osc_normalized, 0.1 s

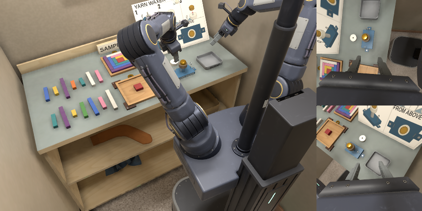R 492 -157 1020, 36 42 -84, 69 -72 -7, 56. L 446 89 1034, 24 -25 -94, -97 -12 -21, 51. Camera -449 482 1742, 65 -22 -73, -37 -93 -5

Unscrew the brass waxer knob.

[0.011, -0.021, -0.056, -0.050, 0.004, -0.025, -0.02, 0.086, -0.116, -0.033, 0.082, 0.054, -0.076, 0.08]
